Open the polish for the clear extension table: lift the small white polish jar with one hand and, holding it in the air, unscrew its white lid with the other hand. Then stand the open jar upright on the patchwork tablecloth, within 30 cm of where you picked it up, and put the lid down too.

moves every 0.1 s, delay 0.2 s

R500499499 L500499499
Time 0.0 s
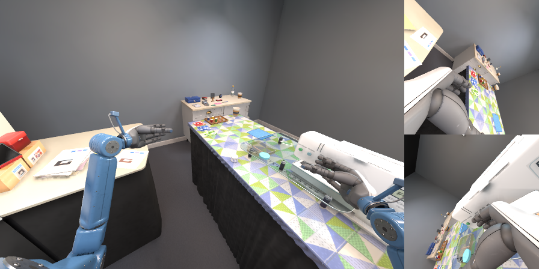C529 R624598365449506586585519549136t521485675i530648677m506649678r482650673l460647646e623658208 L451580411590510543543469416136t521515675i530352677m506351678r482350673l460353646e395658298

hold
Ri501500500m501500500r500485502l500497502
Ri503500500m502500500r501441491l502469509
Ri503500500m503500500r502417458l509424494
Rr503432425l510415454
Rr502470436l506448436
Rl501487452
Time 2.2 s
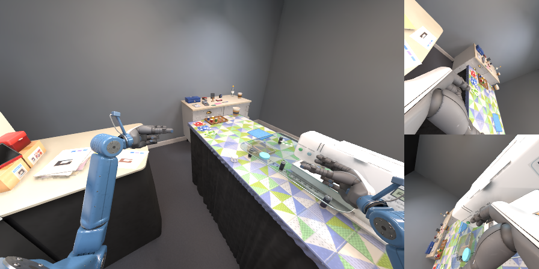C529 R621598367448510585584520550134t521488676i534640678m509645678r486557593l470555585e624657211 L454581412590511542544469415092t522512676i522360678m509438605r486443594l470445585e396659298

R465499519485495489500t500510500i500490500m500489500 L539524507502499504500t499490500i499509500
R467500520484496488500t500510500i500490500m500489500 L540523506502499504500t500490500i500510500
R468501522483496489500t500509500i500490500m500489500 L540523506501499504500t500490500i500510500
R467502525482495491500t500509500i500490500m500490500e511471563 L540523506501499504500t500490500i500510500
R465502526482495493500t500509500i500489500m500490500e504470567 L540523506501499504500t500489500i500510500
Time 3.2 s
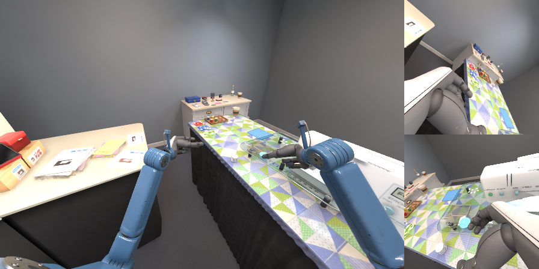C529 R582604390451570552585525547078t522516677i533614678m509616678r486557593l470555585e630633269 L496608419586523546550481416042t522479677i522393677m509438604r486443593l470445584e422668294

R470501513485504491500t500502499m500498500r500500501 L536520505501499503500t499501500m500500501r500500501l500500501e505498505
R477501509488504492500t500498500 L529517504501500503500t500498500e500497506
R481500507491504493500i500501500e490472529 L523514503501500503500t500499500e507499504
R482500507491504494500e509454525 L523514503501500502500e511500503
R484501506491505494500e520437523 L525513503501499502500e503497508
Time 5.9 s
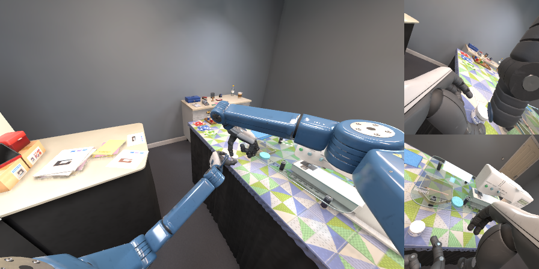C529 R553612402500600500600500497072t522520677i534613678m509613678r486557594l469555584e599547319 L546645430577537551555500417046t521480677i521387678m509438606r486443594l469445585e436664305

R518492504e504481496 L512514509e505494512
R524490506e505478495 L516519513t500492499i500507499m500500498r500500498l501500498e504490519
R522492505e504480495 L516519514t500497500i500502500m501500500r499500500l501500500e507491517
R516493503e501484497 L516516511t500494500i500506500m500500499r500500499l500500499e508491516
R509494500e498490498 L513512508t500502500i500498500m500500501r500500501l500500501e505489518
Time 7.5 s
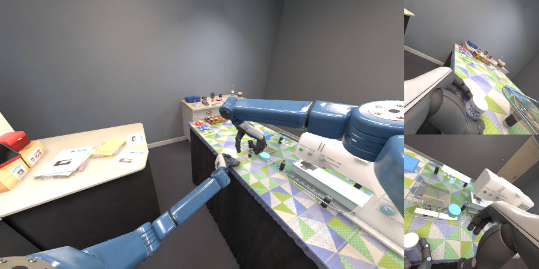C529 R564608405500600500600500497072t522520677i534613678m509613678r486557594l469555584e601534316 L556656438577537551555500417034t523472676i522394678m509438605r486443593l470445585e439659315

Lt498496500i499504500
R501499499 L501500499t499496500i500505500
Lt499496500i500505500
Lt499496500i500505500
Lt499497499i500503499
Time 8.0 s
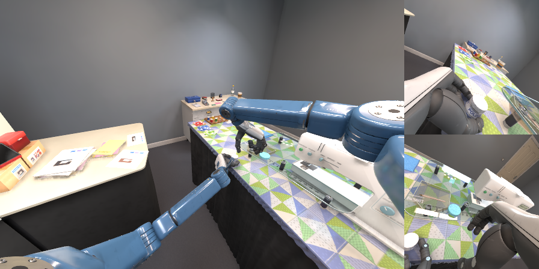C529 R564608405500600500600500497072t522520677i534613678m509613678r486557594l469555584e601534316 L556656438577537551555500417026t523467677i522399678m509438605r486443593l470445585e439659315

Lt499491498i501510498m500500497r500499497l501499497
Lt500485496i502516496m500501495r500500496l501499496
Lt500483496i502517496r500500496
L500494497t500483496m500500495r500500496l501499496
L499484492m500500495r500500496
L498474482500503500500m500500496r500499496l501499497
L496467468500508500500m500500496r500499496l500499497e474495505
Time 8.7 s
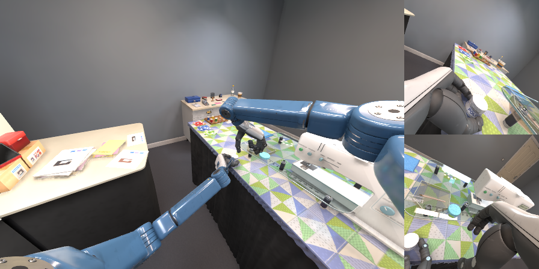C529 R564608405500600500600500497072t522520677i534613678m509613678r486557594l469555584e601534316 L556654437577537552555500417024t522465676i522401678m509439598r486443587l470443579e439659314

R496499497e494499502 L494467458500512500500m500500496r500499496l500499497e463494505
R490500496e489493502 L493470452500512500500m500500496r499499496l500499497e462494502
R486500495e486492503 L494474450500512500500m500499497r499499497l500499497e463495500
R485500495e486497504 L494475450500513500500e463492501
R486501495 L495475457500514500500t502484497m500498498r500498498e464488506
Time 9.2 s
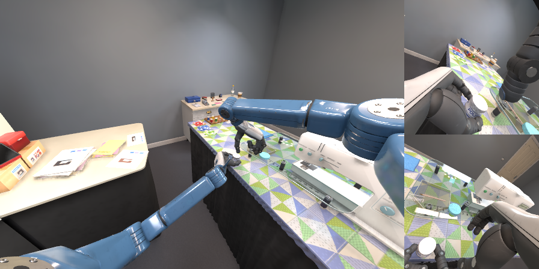C529 R560608404500600500600500497072t522520677i534613678m509613678r486557594l469555584e599531316 L553639416584538538542500409024t522465676i522401678m509438591r486441581l469441574e423658314

R486501495 L497476468500514500500e467483512
R489501496 L499483481500511499500e476484513
R495500497 L500491491500507499500e487490509
L501496497500503500500
L501498498
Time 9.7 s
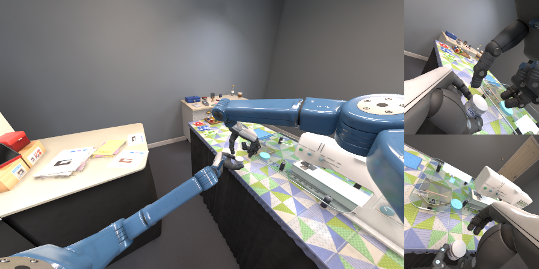C529 R554609403500600500600500497072t522520677i534613678m509613678r486557594l469555584e595531318 L552630402590537523525500403025t522465676i522401678m509437590r486440580l469441573e410652317

hold
L500499498
R500501498t500502500i500498500m500498500
R500509499501500499500t500501500i501500500m499500500
R500518499502500498500t500505500i500498500m500498500r500500499
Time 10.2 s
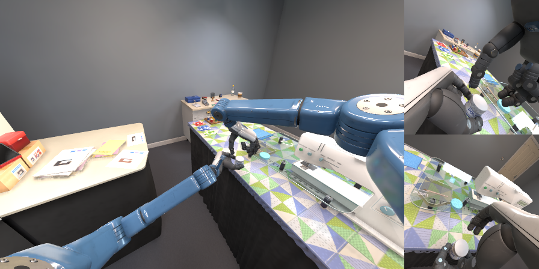C529 R554609403500600500600500497072t522520677i534613678m509613678r486557594l469555584e595531318 L552630401590538522524500403025t522465676i522401678m509436590r486440580l469441573e409652318

R500521499503500498500t500501500r500499500
R500518498503500498500t500501500m500499500r500499500l501500500
R500513498502500498500t500508499i500496499m500496499r500500498l501500498
R500508498t500501500i500499500m500499500r500501500l501500500
R500504498501499499500t500502500i500498500m500498500
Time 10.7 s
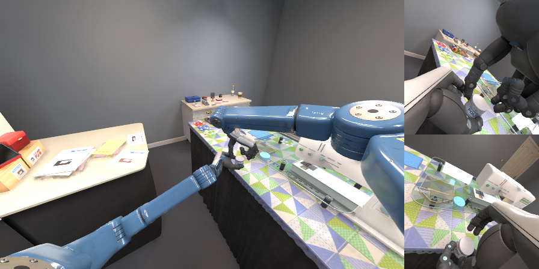C529 R554618403504600503600496497064t522524676i534610678m509610677r486557593l470555584e595536319 L552630401590538522524500403025t522465676i522401678m509436590r486440580l469441573e409652318

Rt499497501i500500501m500500501r500500501
R501499498
Rt500501500i500499500m500499500
Rt500505500i500495500m500495500
Rt500506500i500494500m500495500
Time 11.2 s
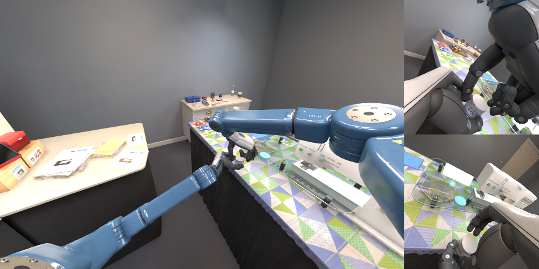C529 R554620403505600504600496498062t521525677i534608678m509608678r486557594l470555584e595536319 L552630401590538522524500403025t522465676i522401678m509436590r486440580l469441573e409652318

Rt500505500i500495500m500495500 Lt503483497r499499499
Rt500505500i500494500m500495500
Rt500504500i500494500m500495500
Rt500504500i500494500m500495500
Rt500500499i500494500m500495500
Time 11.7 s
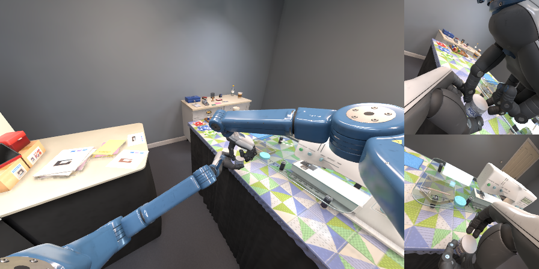C529 R554620403505600504600496498045t522533677i534598678m509599678r486557594l470555584e595536319 L552630401590538522524500403025t523465677i522401678m509436590r485439579l469441573e409652318

Ri500499500m500495500
Rt500502500i500498500m500499500
Rt500510499i499496499m500498499r500500498l500500499
Rt501517497i499493498m500496498r500500496l501500496
Rt501520496i499491497m500493497r500500496
Rt502518496r500500496l501501496
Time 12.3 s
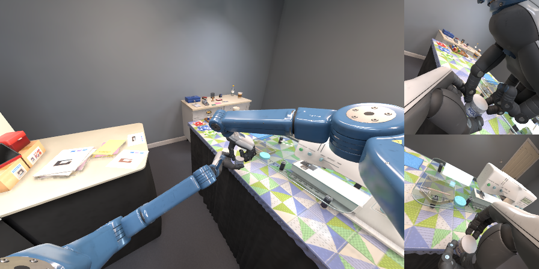C529 R554620403505600504600496498041t521534677i534596678m509596678r486557592l470555583e595536319 L552630401590538522524500403025t523465677i522401678m509436590r485439579l469441573e409652318

Rt502518496i499490498m500492497r500500496l501501496
Rr500501496
Rr500501496l500501497
Rt501513498i499493499m500495499r500501496l500501497
Rr499501496l500501497
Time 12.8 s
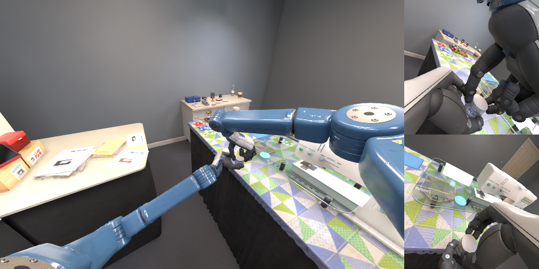C529 R554620403504600504600496498040t521535677i534596678m509596677r486557586l470557577e595536319 L552630401590538522524500403025t524465677i522401678m509436590r485439579l469441573e409652318

Rr499501497l500501497 Lt502470491i504530492m500500501r500500501l500500501
Rr499502498 Lt504452481i507547482
Lt505445476i508553476
Rt501513497r500502498l500501499 Lt505444476i509555475m500500499l501500499
Rt501514497i498492498m500494498r500502498 Lr500499499
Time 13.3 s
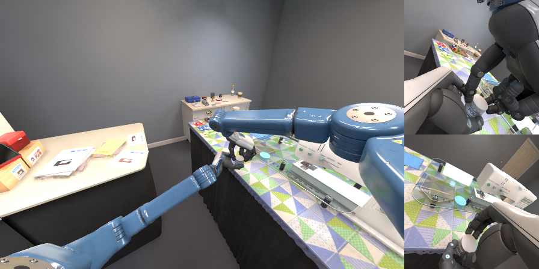C529 R554620403504600504600496498040t522534677i534596679m509596678r486559581l469558573e595536319 L552630401590538522524500403023t524463676i523401678m509436590r486439580l468441573e409652318

Rt500516497i498491498 Lt506447476i509557474
Rt500518496i498490497m499493497
Rt500519495
hold
hold
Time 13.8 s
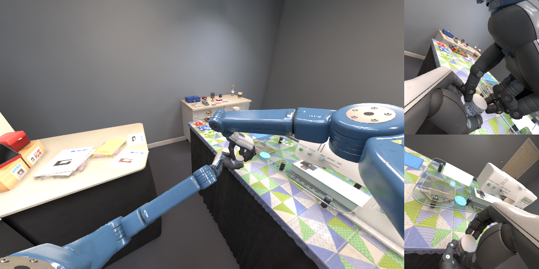C529 R554620403504600504600496498040t522534677i534596678m509595677r486561579l469559572e595537319 L552630401590537522524500403022t523461676i520399678m509437589r486439580l469441572e409652318

hold
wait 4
R501498497500498500500t501532490i498483495m500487495r500500501l501499502 Lt505448477
R501498497500495500500t504550480i497474491m500478491r500500502
R501498498500493500500t505556476i496470489m499475489r500500501l501500501
R501498498500493500500t504556476i495469489m499474489r500500499l500501499e503496498
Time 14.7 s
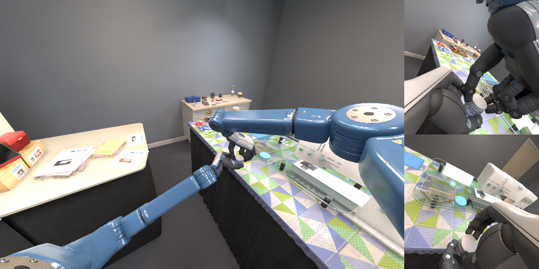C529 R554620403504600504600496500038t523536676i534595678m508595677r486561580l469559573e596536319 L552630401590537522523500403022t523461676i520399678m509437589r486439580l469441572e409652317

R502498498500493500500
R501498498501492500500r499501499
R501498498501492500500
R501497498500492500500
R502497498500492501500
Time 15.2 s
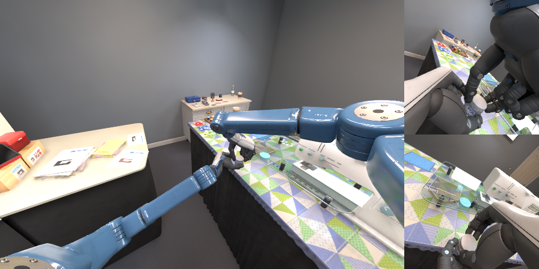C529 R554620403504600505599496514037t526536676i534595678m508593677r485561580l469560572e599534317 L552630401590537522524500403022t523461676i520399678m509437589r486439580l469441572e410652317

R501498498500492501500t499556475m500477490r500500499
R501498498500492500500
R501498498501492500500t496556475
R501498498501492500500
R501498498500492500500
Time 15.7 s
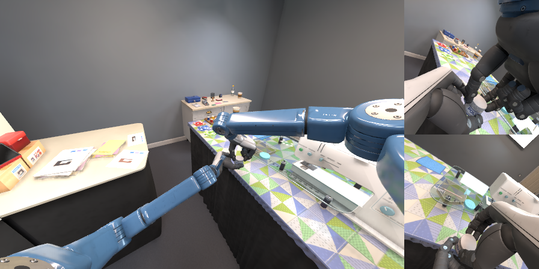C529 R554620403503600505597496526037t528536676i534596678m508592677r485561579l469560572e602533316 L552630401590538523525500403022t525461676i520399677m509437589r486439580l469441572e410653317

R501498498500491500500 Lt501447477
R502498498501492500500t495556475
R502498498501494500500
hold
Rt493556475m500478491
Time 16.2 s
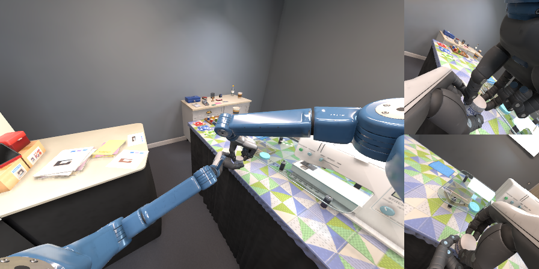C529 R553620403502600505593496537037t528536676i534595678m508592677r485561579l469560572e605532314 L552630401590537523525500403021t525462676i521401677m509437589r486439580l469441572e410653317

hold
hold
R502497499500495500500e503498498
R502497499500492500500t492556475e506497496
R503497498501493500500 Lt500447477i510556476
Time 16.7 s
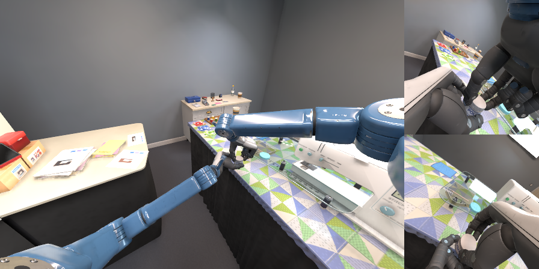C529 R553620403502600505592496538037t527536676i534595678m509593677r485561579l469560572e606532314 L552630401590537523525500403021t525462676i521401677m509437589r486439580l469441572e410653317

hold
Rt491556475
hold
hold
R502498499500494499500t490556475m499478491
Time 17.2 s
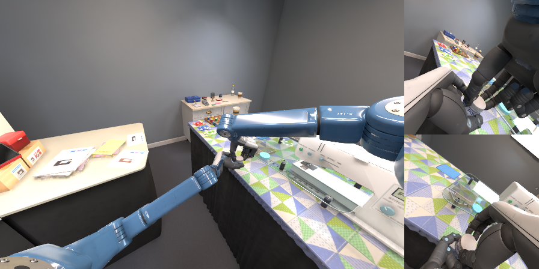C529 R553620403501600505590497543037t527536676i534595678m509593677r485561579l469560572e607531313 L552629402590537524525500403021t524462676i522401677m509437589r486439580l469441572e411653317

R502498499500491499500
R503497499501492500500
R503497498501495500500
Rt489556475
hold
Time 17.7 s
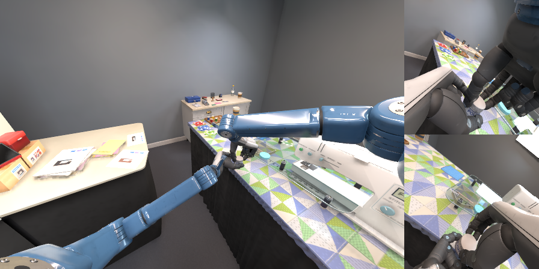C529 R553620403501600505587497549037t526536676i533595678m508593677r485561579l469560572e609531312 L552629402590537524526500403021t524462676i522402677m509437589r486439580l469441572e411653317

hold
R503498499501494499500
R503497499501491499500
R504497499501492499500
Lt501446475i508554476
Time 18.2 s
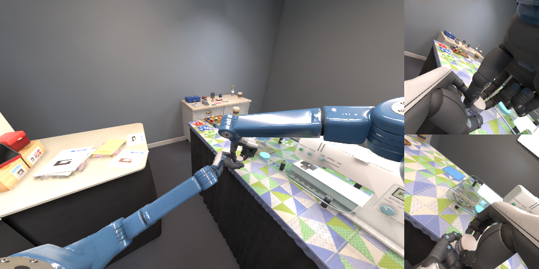C529 R553620403501600505585497552037t525536676i533595678m508593677r485561579l469560572e610531311 L552630402590537524526500403022t524462676i522402676m509437589r486439580l469441572e411653317

hold
hold
R502498499501493500500
R503498499501490500500
R503497499500491499500
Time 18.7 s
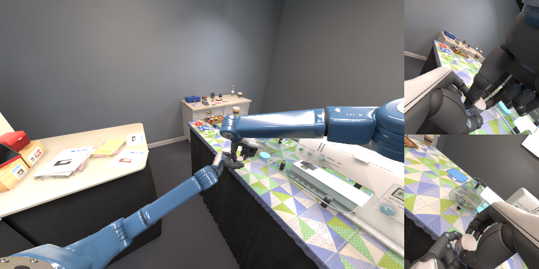C529 R553620403500600506583497556036t525536676i533595678m508593677r485561579l469560572e612530311 L552630402589537524526500404022t524463676i523402676m509437589r486439580l469441572e411653317

R503497499
Rt493555476i497470490
R501497499501497500500m501475489
hold
hold
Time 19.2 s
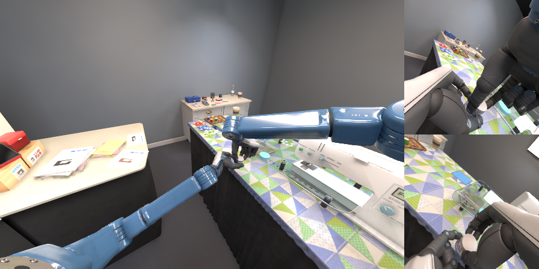C529 R554620403501600505579496561036t520537676i536594678m508594678r485561579l469560572e613530310 L552629402590537524526500403022t524462676i523402676m509437589r486439580l469441572e411653317

R503497499501494500500i494474491m498476489e504499498
R503497499501491500500t503555477
hold
R504496498501496499500t504554477i494474490m499474488 Lt505448476i506552477
hold
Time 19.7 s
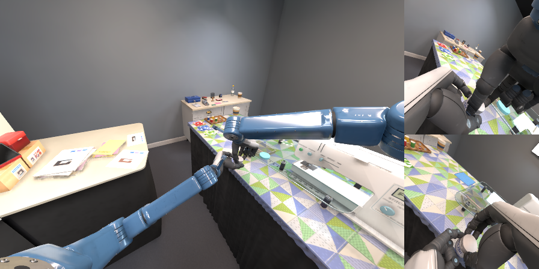C529 R553620403499600506575497566036t514537676i536593678m509595678r485561579l469560572e615530309 L552629402590537524525500403019t521460676i524403676m509437589r486439580l469441572e411653317

hold
Rt504555477i495472490
hold
R504497499500498499500t505555477
R504497499500495499500
R504496499501492499500 Lt506448476i506552478
